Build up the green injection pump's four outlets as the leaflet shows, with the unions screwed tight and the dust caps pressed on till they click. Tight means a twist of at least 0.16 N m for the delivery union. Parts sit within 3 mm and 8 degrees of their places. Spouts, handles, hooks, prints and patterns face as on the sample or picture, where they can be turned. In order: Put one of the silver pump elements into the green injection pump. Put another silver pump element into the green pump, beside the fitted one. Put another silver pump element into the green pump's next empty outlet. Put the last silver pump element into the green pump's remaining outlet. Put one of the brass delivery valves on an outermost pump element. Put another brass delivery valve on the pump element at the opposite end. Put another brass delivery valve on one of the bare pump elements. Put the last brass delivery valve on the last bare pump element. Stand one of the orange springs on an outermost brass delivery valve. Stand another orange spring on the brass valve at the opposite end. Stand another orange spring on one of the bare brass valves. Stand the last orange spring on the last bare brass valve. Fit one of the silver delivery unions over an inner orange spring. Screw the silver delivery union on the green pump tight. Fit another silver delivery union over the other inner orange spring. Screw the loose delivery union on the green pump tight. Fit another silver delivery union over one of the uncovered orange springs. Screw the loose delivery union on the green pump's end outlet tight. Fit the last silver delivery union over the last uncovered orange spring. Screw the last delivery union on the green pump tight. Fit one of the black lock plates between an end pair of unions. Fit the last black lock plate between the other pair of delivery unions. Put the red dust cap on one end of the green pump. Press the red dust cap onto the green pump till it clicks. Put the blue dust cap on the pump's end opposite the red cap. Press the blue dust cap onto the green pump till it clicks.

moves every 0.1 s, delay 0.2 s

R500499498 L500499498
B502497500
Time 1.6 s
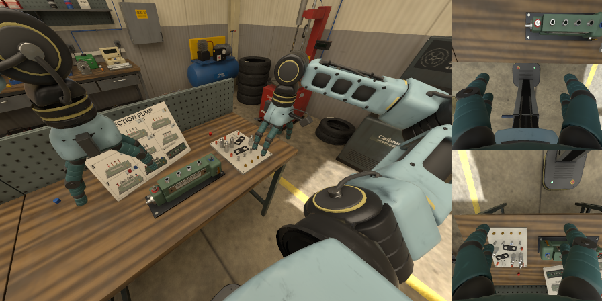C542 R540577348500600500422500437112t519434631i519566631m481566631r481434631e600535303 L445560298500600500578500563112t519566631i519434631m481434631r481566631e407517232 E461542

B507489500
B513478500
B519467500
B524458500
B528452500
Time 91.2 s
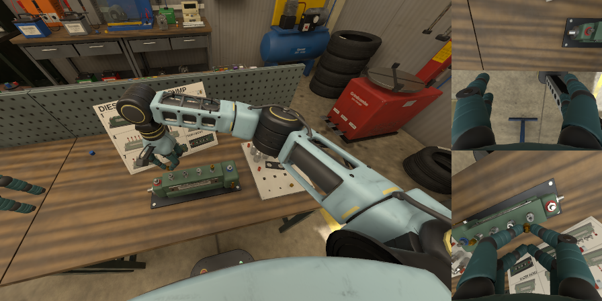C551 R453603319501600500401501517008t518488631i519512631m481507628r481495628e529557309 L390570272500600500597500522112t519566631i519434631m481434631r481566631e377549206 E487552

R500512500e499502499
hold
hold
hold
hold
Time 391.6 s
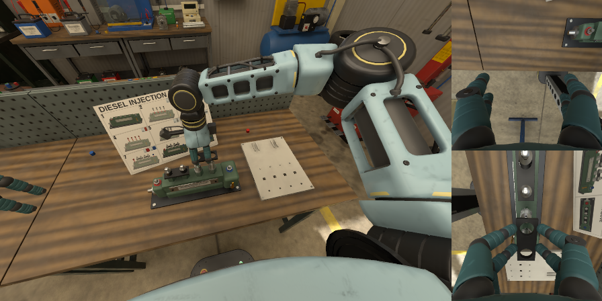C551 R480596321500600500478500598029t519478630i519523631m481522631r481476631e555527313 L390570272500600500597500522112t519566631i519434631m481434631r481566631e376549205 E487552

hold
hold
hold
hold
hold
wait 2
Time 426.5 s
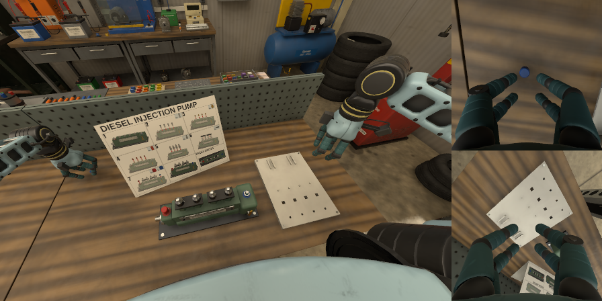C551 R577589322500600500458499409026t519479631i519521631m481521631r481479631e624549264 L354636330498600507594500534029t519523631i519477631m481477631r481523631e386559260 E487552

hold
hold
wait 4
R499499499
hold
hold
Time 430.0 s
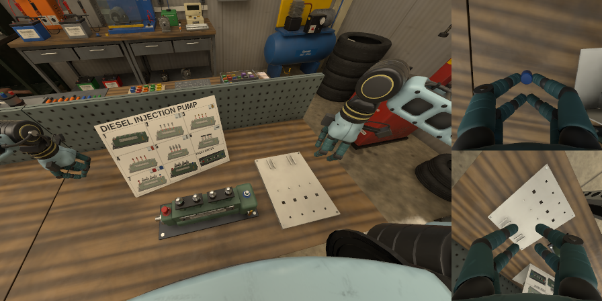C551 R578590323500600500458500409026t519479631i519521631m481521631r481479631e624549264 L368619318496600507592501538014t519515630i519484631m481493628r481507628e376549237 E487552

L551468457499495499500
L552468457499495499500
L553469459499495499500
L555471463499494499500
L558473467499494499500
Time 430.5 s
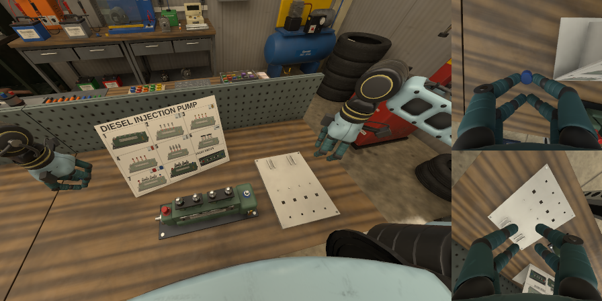C551 R578590323500600500458500409026t519479631i519521631m481521631r481479631e624549264 L389606301496600507589500545014t519515630i519484631m481493628r481507628e374548222 E487552

L562475473499492499500
L566478479499491499500e502487521
L569482487499490499500
L570485493499490499500
L571489499499489499500
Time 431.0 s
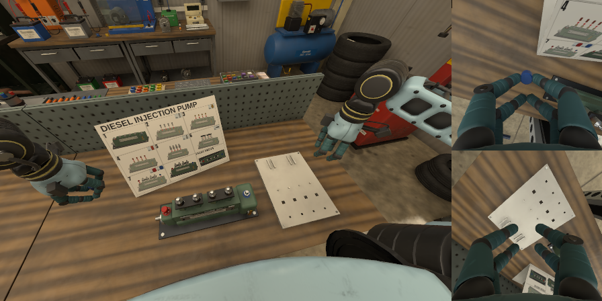C551 R578590323500600500458500409026t519479631i519521631m481521631r481479631e624549264 L414595290495600507584500554014t519515630i519484631m481493628r481507628e374545225 E487552

L572492504499488499500
L573494508499488499500e529475572
L573495510499488499500e537475571
L573496510500489499500
L573497509500490498500
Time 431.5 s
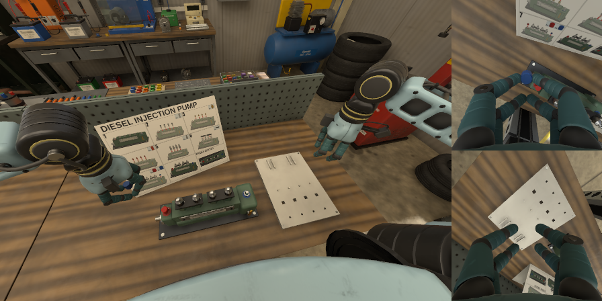C551 R578591323500600500458500409026t519479631i519521631m481521631r481479631e624549264 L443591291494600505574501567014t519515630i519484631m481493628r481507628e382535252 E487552

L573498507500492498500
L573499506500494498500
L574500505500496499500
L574501503e566491538
L574502502
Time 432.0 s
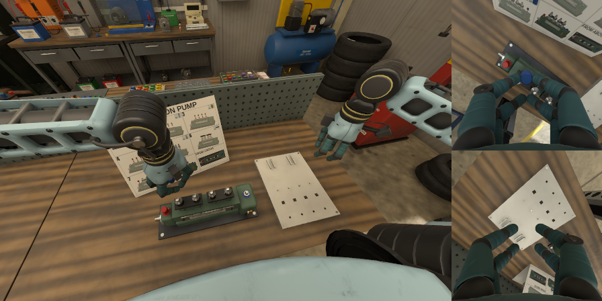C551 R578590323500600500458500409026t519479631i519521631m481521631r481479631e624549264 L472590296494600504566501576014t519515630i519484631m481493628r481507628e405529275 E487552

L574502501
L572503500
L570505500
L561510500
L552517499
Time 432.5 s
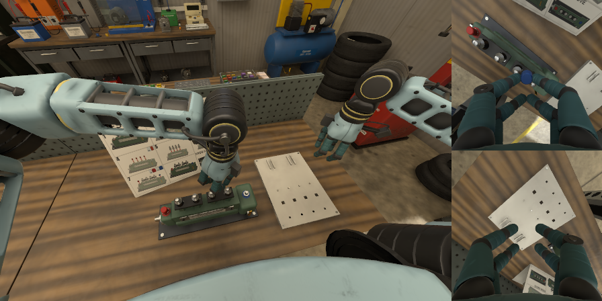C551 R577591323500600500458500409026t519479631i519521631m481521631r481479631e624549264 L502591297493600504565502576014t519515630i519484631m481493628r481507628e433528286 E487552

L539526499
L528533499
L517537499
L509537498
L504532498
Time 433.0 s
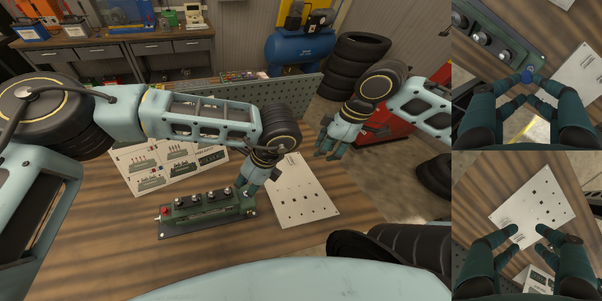C551 R577591323500600500458500409026t519479631i519521631m481521631r481479631e623549264 L520600298493600504565501576014t519515630i519484631m481493628r481507628e449534288 E487552

L501525499
L500515499
hold
hold
L500500498
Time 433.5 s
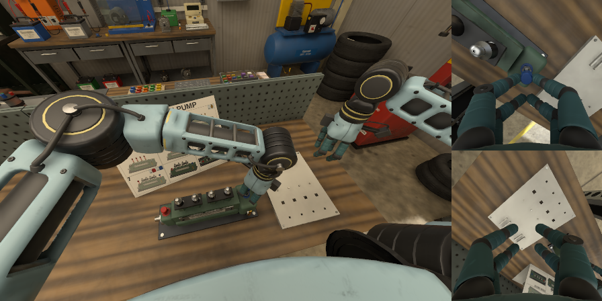C551 R577591323500600500458500409026t519479631i519521631m481521631r481479631e624549264 L522611298494600504565501576014t519515630i519484631m481493628r481507628e451538288 E487552

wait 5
L498499499
hold
hold
L498500499
hold
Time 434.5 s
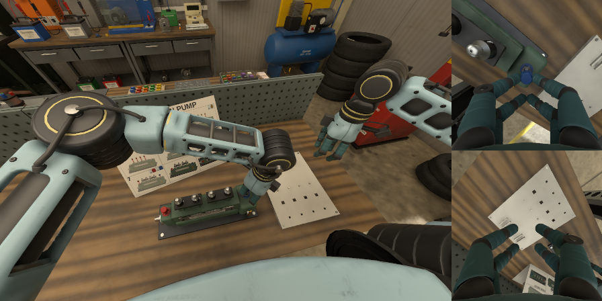C551 R577591323500600500458500409026t519479631i519521631m481521631r481479631e624549264 L522612298494600504565500576014t519515630i519484631m481493628r481507628e451538288 E487552

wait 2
L500505498
L500510498t500495499i500511496
L500512498
L500511498
L499508499
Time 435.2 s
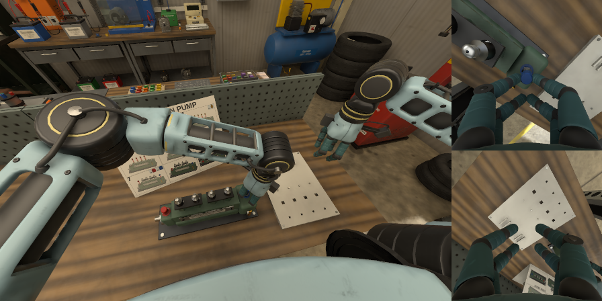C551 R577591323500600500458500409026t519479631i519521631m481521631r481479631e624549264 L522614298494600504565501576014t519515631i519485631m481493628r481507628e451539289 E487552

L499507499
L499507499
L499507499
hold
hold
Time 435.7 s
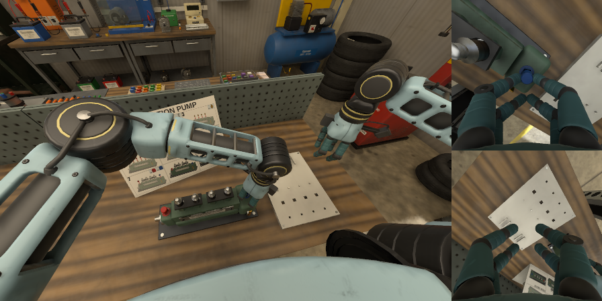C551 R577591323500600500458500409026t519479631i519521631m481521631r481479631e624549264 L522618298494600504565501576014t519515631i519485630m481493628r481507628e452541289 E487552

hold
hold
Lt500497499i500505498
L499499499t500499500i500499500m500501500r500501500
Lt500502500i500498500m500498500r500502500
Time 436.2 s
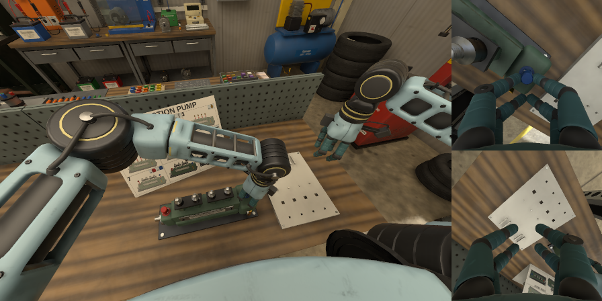C551 R577591323500600500458500409026t519479631i519521631m481521631r481479631e624549264 L522618298494600504565501576014t519515631i519485631m481493628r481507628e452541289 E487552

L499498498500499499500t500505500i500496500m500495500r500505500
L499493499498499497500t500505500i500496500
L499488500496500494500i500498500m500494501r500505501
L499486500496500495500i500499500m500493502r500506502
L499488499t500494500i500504500m500499503r500501503
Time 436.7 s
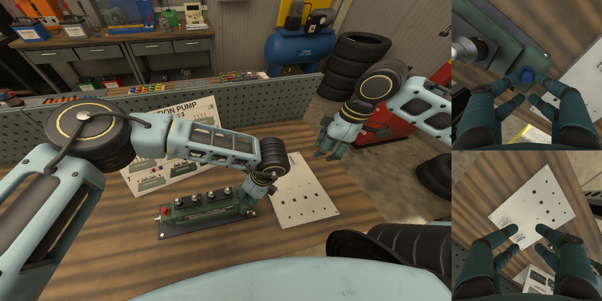C551 R577591323500600500458500409026t519479631i519521631m481521631r481479631e623549264 L522616298497600502564500577024t519520631i519480631m481488628r481512628e450541289 E487552

L499491499m500500502r500500502
hold
Lt500494500i500504501m500504501r500497501
Lt500494500i500504501r500496501
L499501499t500494500i500505500m500504500r500496500
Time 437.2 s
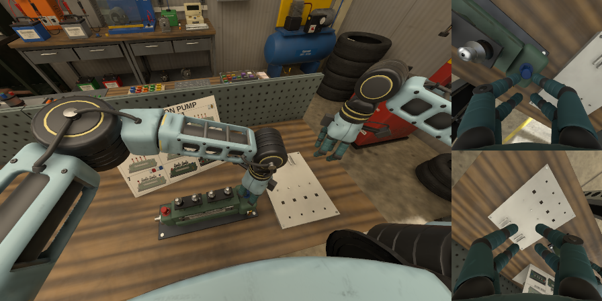C551 R577591323500600500458500409026t519479631i519521631m481521631r481479631e624549264 L522613298500600500564500577013t519514631i519484631m481486631r481513631e448540289 E487552

Lt500494500i500506500m500505500r500495500
Lt500494500i500506500m500505500r500494500
L500501498i500506500m500505500
L500502498i500506500m500504500r500496500
L499502498t500493497i500510496m500510496r500490496
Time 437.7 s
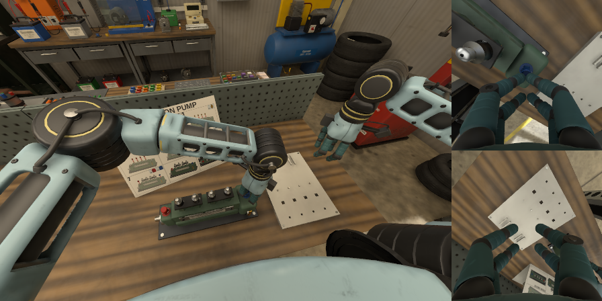C551 R577591323500600500458500409026t519479631i519521631m481521631r481479631e624549264 L522614298500600500564500577000t519505632i519491632m481493631r481507632e448540289 E487552

L499504499t500496498i500505498m500505498r500495498
L499506499t500492496i500510495m500510495r500490495
L499508499t500493497
L499510499m500509496
L499512499r500491496
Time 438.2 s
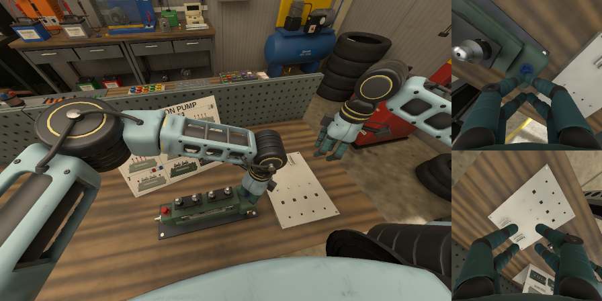C551 R577591323500600500458500409026t519479631i519521631m481521631r481479631e624549264 L522615298499600501564500577000t519503631i519491632m481494631r481506631e449541290 E487552

L499513499
L499513499
hold
hold
L498508499
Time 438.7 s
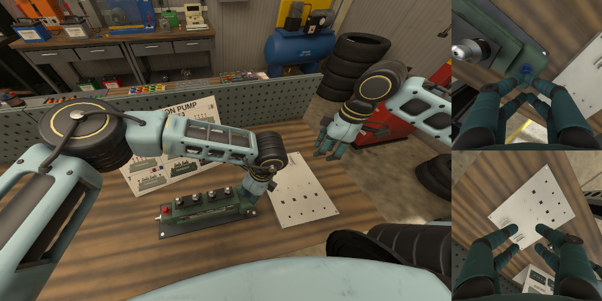C551 R577591323500600500458500409026t519479631i519521631m481521631r481479631e624549265 L522615299499600502564500577000t519502630i519490631m481494631r481506631e450541290 E487552

L498504499
L498500499
L498497499
L498496499t500501499i500506497m500503497r500497497
L499495499t500511500i500496499m500493499r500507499
Lt500515500i500488500m500486500r500514500
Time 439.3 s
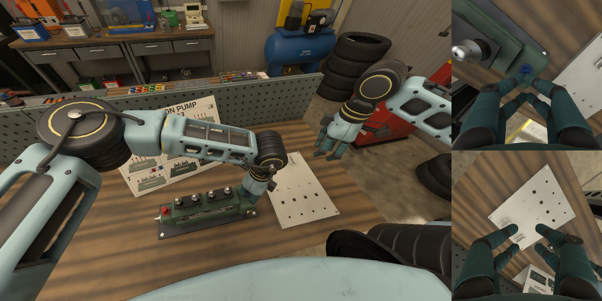C551 R577591323500600500458500409026t519479631i519521631m481521631r481479631e624549264 L522614298499600501564500577000t518503631i519491632m481494631r481506631e448541289 E487552

Lt500515501m500486501r500514501
hold
Lr500505500
L499501499m500498500
hold
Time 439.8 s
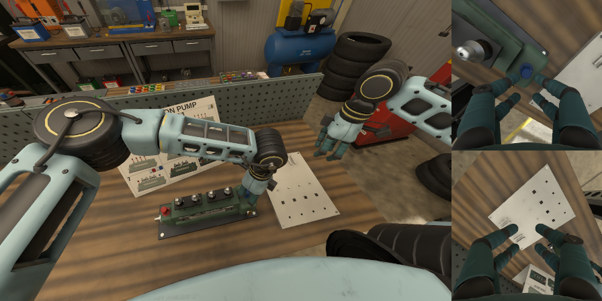C551 R577590323500600500458500409026t519479631i519521631m481521631r481479631e624549264 L522614298500600500564500577024t518520631i519480631m481480631r481520632e448540289 E487552

L499502498
L499502498
L499506498
L499510499
L499510499
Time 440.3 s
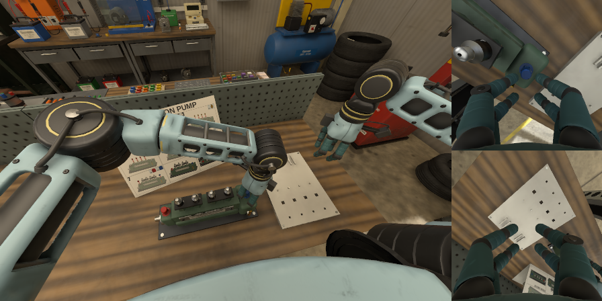C551 R577591323500600500458500409026t519479631i519521631m481521631r481479631e624549264 L522614298500600500564500577025t518521631i519479631m481479631r481521631e448541289 E487552

L499508499t500494500i500506500m500506500r500495500
L499505499
Lm500506500r500495500
Lt500498499i500504499m500503499r500497499
Lt500499500i500503499r500498500
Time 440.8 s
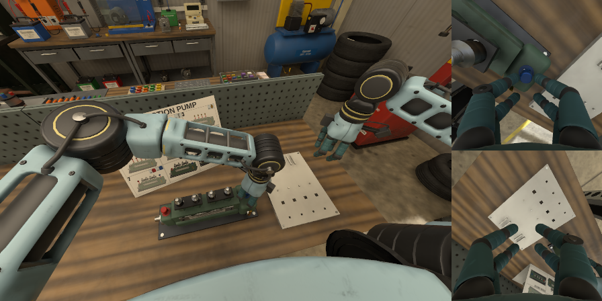C551 R577591323500600500458500409026t519479631i519521631m481521631r481479631e624549264 L522618298500600500564500577017t518516631i519483632m481483631r481517631e449542289 E487552

L500501499m500501500
L500500499t500498500i500503499
L499499499i500504499
L499498499
L499497499i500505499
L500496499t500498499
Li500506498
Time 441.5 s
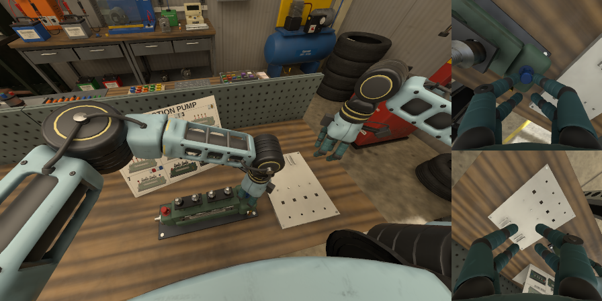C551 R577591323500600500458500409026t519479631i519521631m481521631r481479631e624549264 L522618298500600500564500577016t518515632i519483632m481486631r481515631e449542289 E487552

hold
Li500507498
hold
Li500507497
Li500508497
hold
Li500508497
L499499499t500505499i500501497m500493500r500506500
L499498499t500507499i500500497
Li500500498
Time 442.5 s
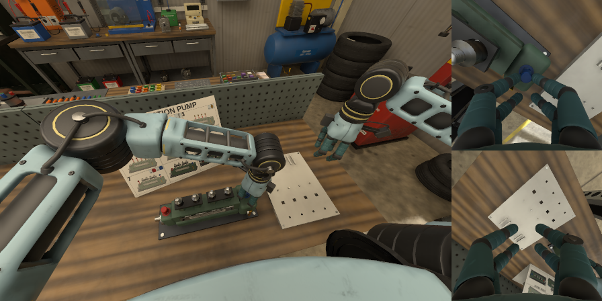C551 R577591323500600500458500409026t519479631i519521631m481521631r481479631e624549264 L522617298500600500564500577016t518516631i519483631m481485631r481516631e449542289 E487552

Lt500503501i500499499
hold
L499499498i500497501
L499494498
L499485498i500497502
L499472499i500498501
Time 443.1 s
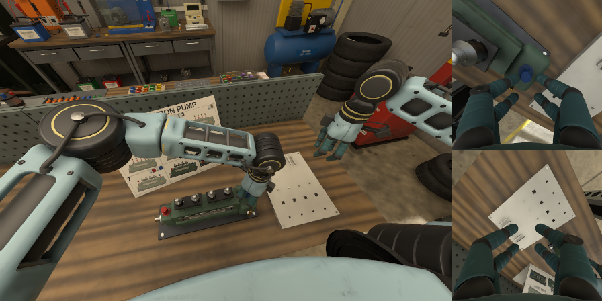C551 R577591323500600500458500409026t519479631i519521631m481521631r481479631e624549264 L522616298500600500564500577025t518522631i519481630m481479631r481521631e448542289 E487552

L499461499
L499453499r500501500
L498449499
L493449499t500503500i500496500m500496500r500504500
L486450501
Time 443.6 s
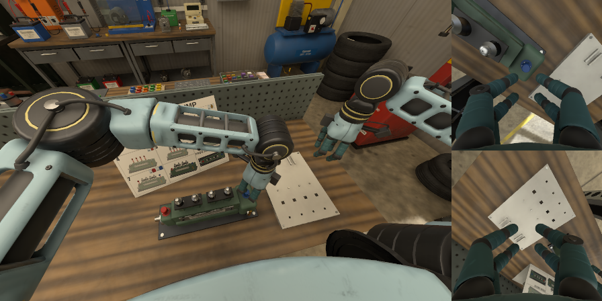C551 R577591323500600500458500409026t519479631i519521631m481521631r481479631e624549264 L522601298500600500564500577026t518522631i519479631m481479631r481521631e447535288 E487552

L477453503t500509500i500490500m500491500r500509500
L467457504r500508500
L463461505t500510500i500490500m500490500r500510500
L462466505i500493500r500508500
L468471504t500507500i500493500m500492500r500508500
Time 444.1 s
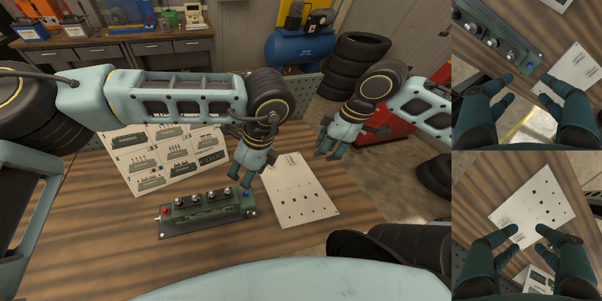C551 R577591323500600500458500409026t519479631i519521631m481521631r481479631e624549264 L513582300500600501564499577046t518531631i519469631m481470631r481531631e437527286 E487552

L475478503i500495500r500505500
L483485501
hold
hold
L498499499
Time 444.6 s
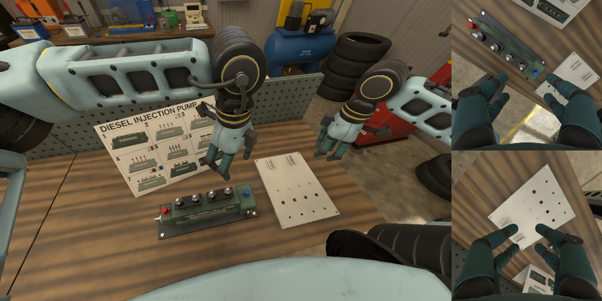C551 R578591323500600500458500409026t519479631i519521631m481521631r481479631e624549264 L503573301500600500564500577059t518538631i519462631m481462631r481538631e429524284 E487552

hold
hold
hold
hold
hold
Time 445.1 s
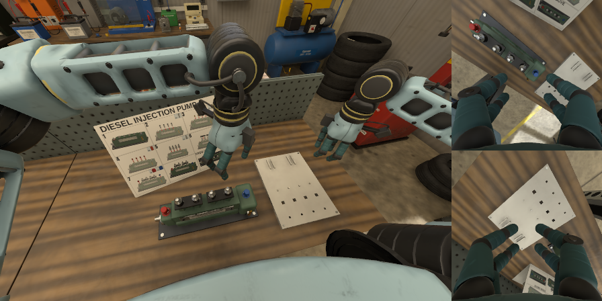C551 R577591323500600500458500409026t519479631i519521631m481521631r481479631e624549264 L503573301500600500564500577059t518538631i519462631m481462631r481538631e428524284 E487552

hold
hold
hold
hold
hold
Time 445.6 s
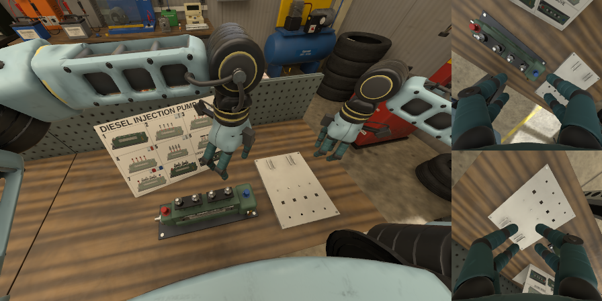C551 R577591323500600500458500409026t519479631i519521631m481521631r481479631e624549264 L503573301500600500564500577059t518538631i519462631m481462631r481538631e428524284 E487552

done
